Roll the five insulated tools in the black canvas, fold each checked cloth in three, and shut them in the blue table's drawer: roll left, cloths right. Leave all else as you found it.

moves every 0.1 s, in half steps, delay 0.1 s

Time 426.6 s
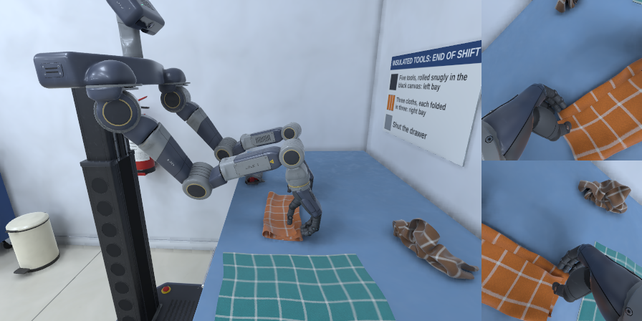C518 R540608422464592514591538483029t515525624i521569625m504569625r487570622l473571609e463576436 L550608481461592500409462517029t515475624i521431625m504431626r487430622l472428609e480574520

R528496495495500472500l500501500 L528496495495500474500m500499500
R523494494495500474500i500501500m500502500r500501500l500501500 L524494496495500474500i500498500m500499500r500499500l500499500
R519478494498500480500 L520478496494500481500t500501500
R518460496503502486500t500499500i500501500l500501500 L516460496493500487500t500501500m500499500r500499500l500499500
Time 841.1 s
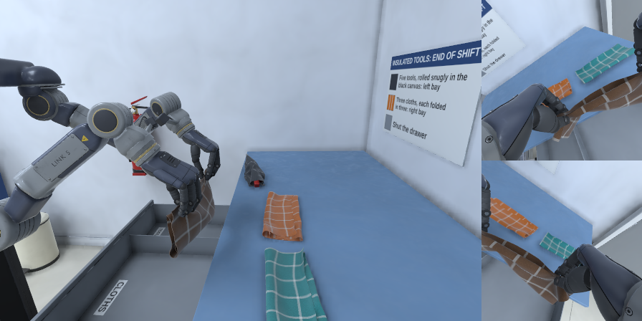C518 R466568378501599512600500490000t515536626i521549625m504551625r487547621l473549610e379565361 L471568426499599488400500509000t515463625i521448626m504448626r487453622l472451610e395555485

B498482500
B499490500
hold
hold
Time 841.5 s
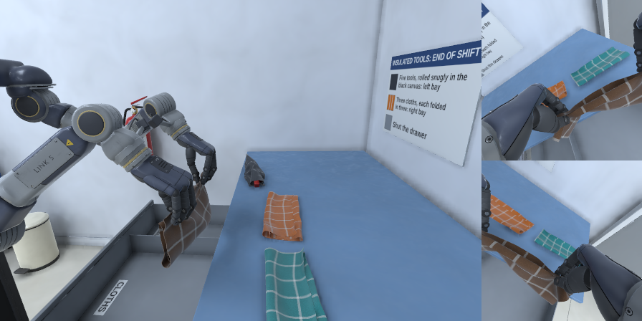C518 R465568372501599512600500490000t515536626i521549625m504551625r487547621l473549610e378564353 L469568420499599488400500509000t515463625i521448626m504448626r487453622l472451610e393555477

hold
hold
hold
hold
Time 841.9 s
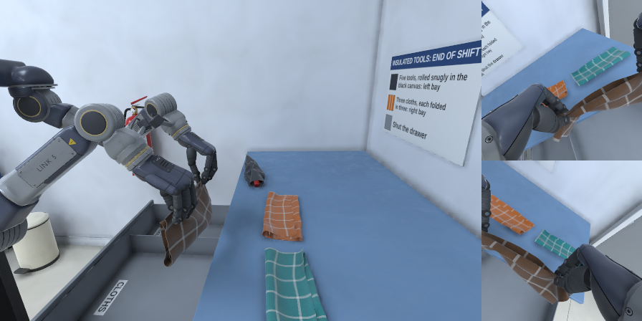C518 R465568373501599512600500490000t515536626i521550625m504551625r487547621l473549610e378564353 L470568421499599488400500509000t515463625i521448626m504448626r487453622l472451610e393555477

hold
hold
hold
hold
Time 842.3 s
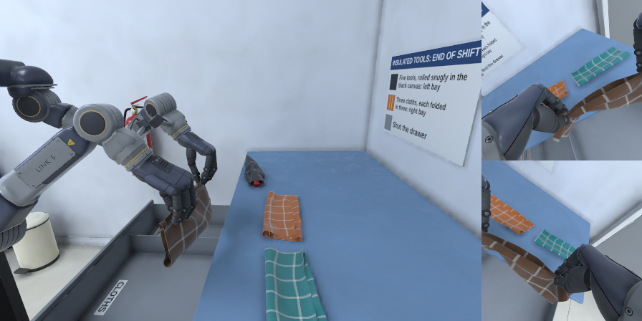C518 R465568373501599512600500490000t515536626i521550625m504551625r487547621l473549610e378565353 L470568421499599488400500509000t515463625i521448626m504448626r487453622l472451610e394555477

hold
hold
R490506499 L490506499
R482516500 L482516500
R472530499 L472530501
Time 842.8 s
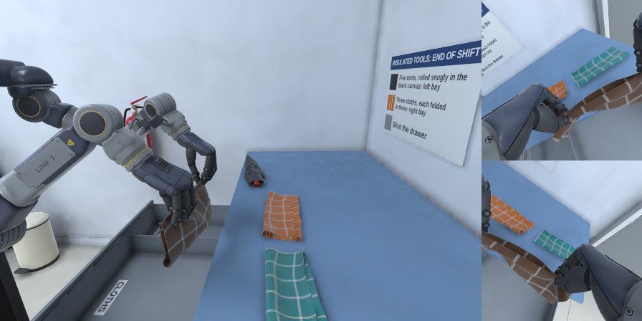C518 R464569373501599512600500490000t515536626i521550625m504551625r487547621l473549610e377565353 L469569420499599488400500509000t515463625i521448626m504448626r487453622l472451610e393556477

R462542498 L464540499
R457554496 L460554498500502500500
R459562496 L459564496
R470570497 L470570497
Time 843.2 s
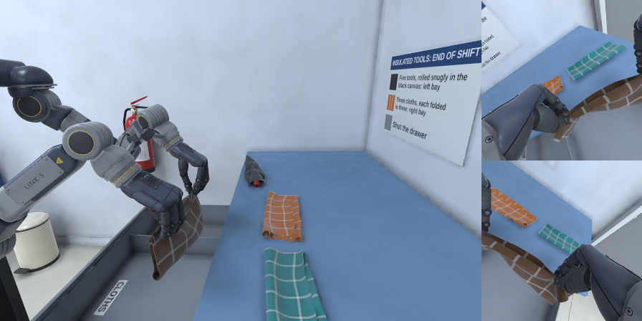C518 R457578373501599512600500490000t515536626i521550625m504551625r487547621l473549610e369573353 L462578420499599488400500510000t515463625i521448626m504448626r487453622l472451610e387564478

R480576498 L480574498
R488580497 L488580497e466528503
R492584497 L492584497
R492586497500502500500 L494586499
